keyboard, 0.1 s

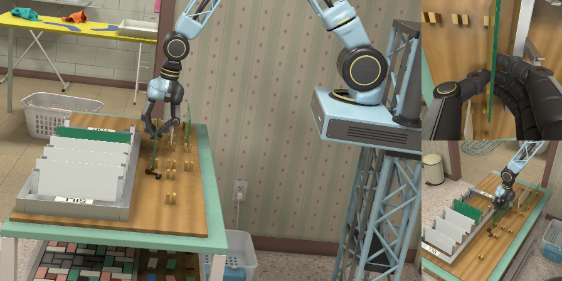R -99 572 1749, -11 99 0, -99 -11 -6, 0, tips 0 -12 175, 30 11 178, 0 10 178, -30 10 178. Camera 679, 4 32 95, 99 -13 0

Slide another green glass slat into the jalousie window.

> r7
